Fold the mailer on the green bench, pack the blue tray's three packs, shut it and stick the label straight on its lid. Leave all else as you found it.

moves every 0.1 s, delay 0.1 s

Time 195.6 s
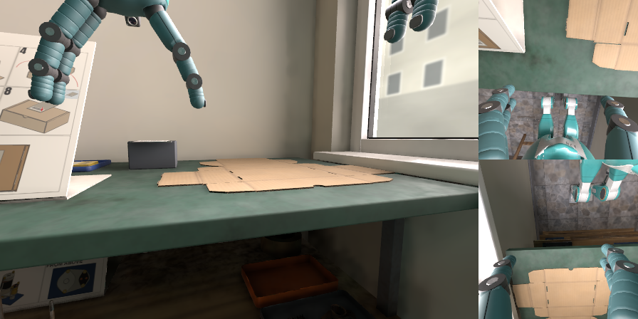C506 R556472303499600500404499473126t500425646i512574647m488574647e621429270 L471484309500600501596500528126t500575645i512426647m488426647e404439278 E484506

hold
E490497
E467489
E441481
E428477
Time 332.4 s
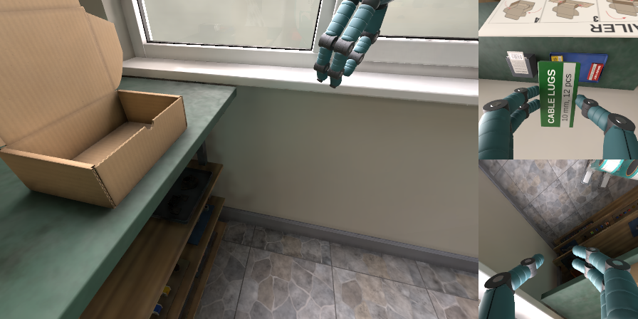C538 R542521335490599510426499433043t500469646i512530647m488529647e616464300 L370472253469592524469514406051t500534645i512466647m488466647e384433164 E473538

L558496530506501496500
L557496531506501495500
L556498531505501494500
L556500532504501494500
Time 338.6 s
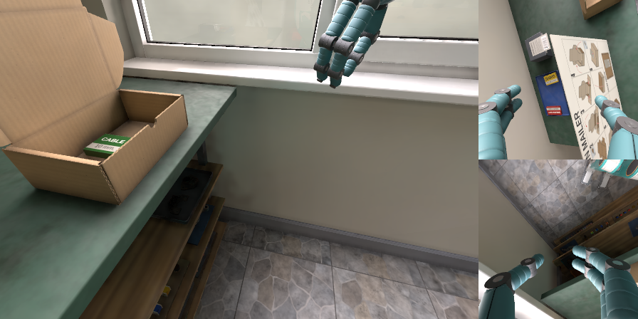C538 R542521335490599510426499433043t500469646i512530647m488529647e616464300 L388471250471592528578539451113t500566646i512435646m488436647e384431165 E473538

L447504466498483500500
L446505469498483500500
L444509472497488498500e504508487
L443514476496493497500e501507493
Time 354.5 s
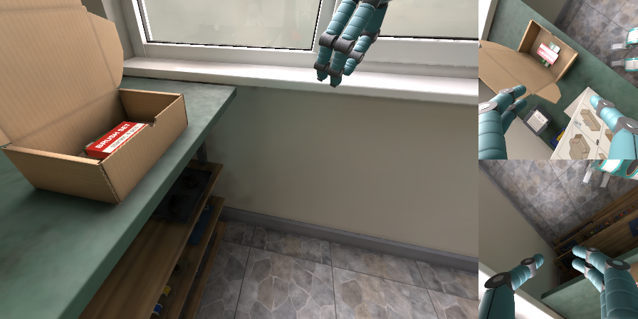C538 R542521335490599510426499433043t500469646i512530647m488529647e616463300 L437482292493594532537533413098t500558645i512443647m488443647e391426220 E473538

L446470484507472497500e488494455
L443477485507472497500e490497457
L441486485505473497500e491503462
L439495484503474497500e492507467
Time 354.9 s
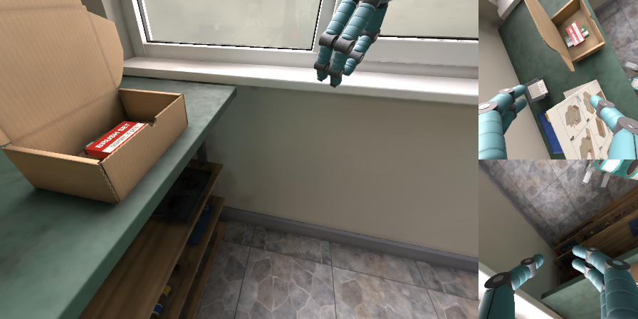C538 R542520335490599510426499433043t500469646i512530647m488529647e616463300 L414470285483591538571538440098t500558645i512443647m488443647e386423201 E473538

L438501484502476497500
L438503485502477497500
L437506485501477497500
L438507486500477497500
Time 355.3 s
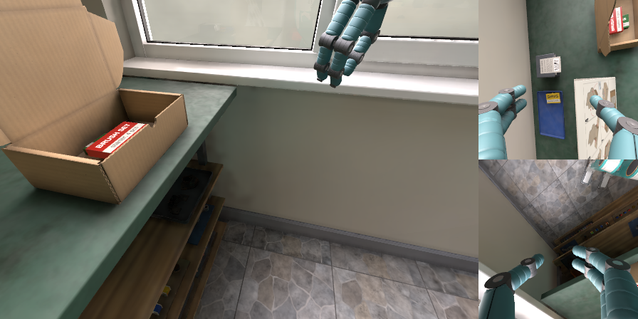C538 R542521335490599510426499433043t500469646i512530647m488529647e616463300 L387470278476591533589535470098t500558645i512443647m488443647e382427188 E473538

L441516486497484497500
L445527487494494496500e497509497
L451538488493499495500e497509501
L458547490493500495500
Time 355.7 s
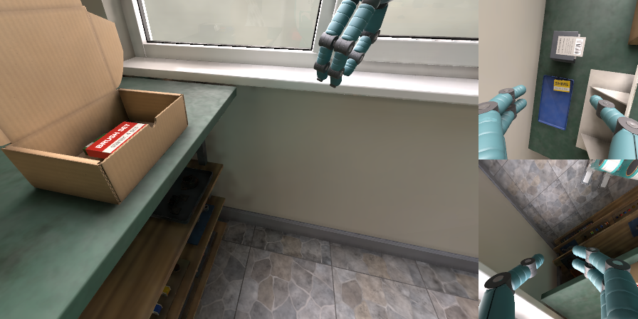C538 R542521335490599510426499433043t500469646i512530647m488529647e616463300 L362479272476594523595527486098t500558645i512443647m488443647e381431184 E473538

L469555493492500495500
L477559496491500494500
L485562500489500493500
L491564502488499491500e498523539
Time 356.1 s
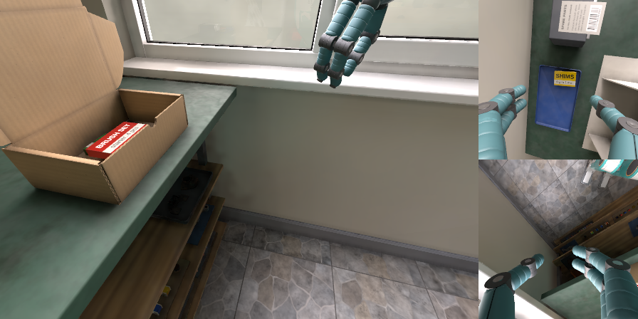C538 R542521335490599510426499433043t500469646i512530647m488529647e616464300 L349503269485598510597517483098t500558645i512443647m488443647e379438190 E473538

L495564503488499491500
L497562502488499492500
L499543501492500494500
L500517500497500498500
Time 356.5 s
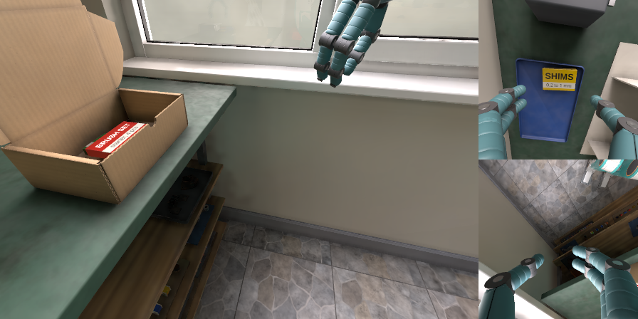C538 R542521335490599510426499433043t500469646i512530647m488529647e616463300 L347530269498600492598500483098t500558645i512443647m488443647e379450207 E473538

hold
L500499499
hold
hold
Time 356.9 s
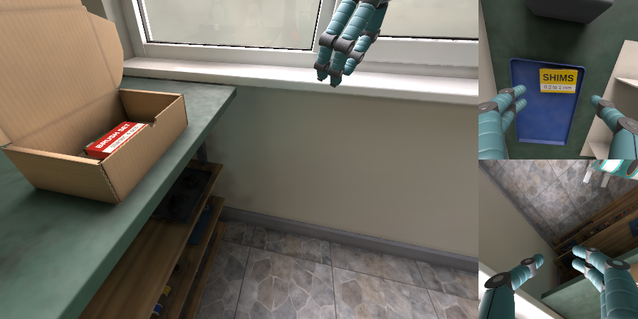C538 R542521335490599510426499433043t500469646i512530647m488529647e616463301 L347532270499600491598500483098t500558645i512443647m488443647e379453210 E473538

L499500501
hold
hold
hold
L496514500503500496500t500506500i500494500m500494500
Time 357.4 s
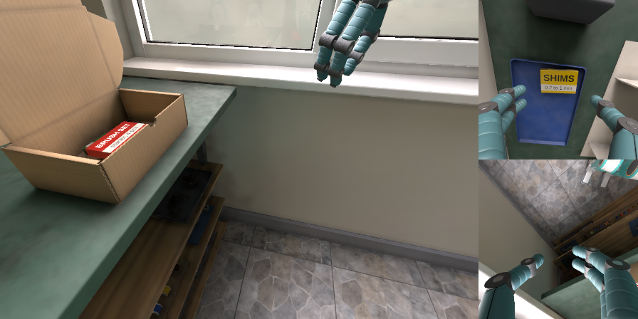C538 R542521335490599510426499433043t500469646i512530647m488529647e616463300 L347532270499600491598500483098t500558645i512443647m488443647e379453210 E473538

L493527499506499492500
L494535499505499492500
L497534500504500495500
L500527500
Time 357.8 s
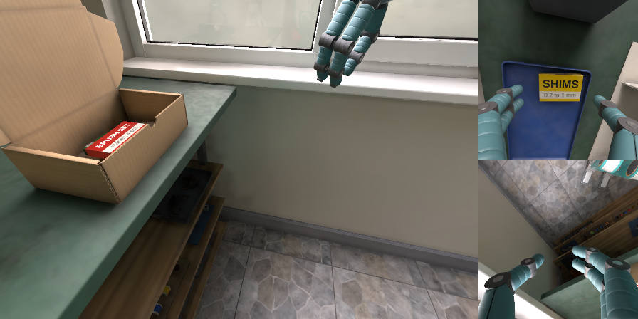C538 R542521335490599510426499433043t500469646i512530647m488529647e617463300 L345541270507600497598492483108t500563645i512438647m488438647e379460211 E473538

L500517500t500497500i500503500m500503500
L499508501t500493501
L498506500500500501500t500490501i500505501m500505501
L498506500t500490501i500506501m500506501
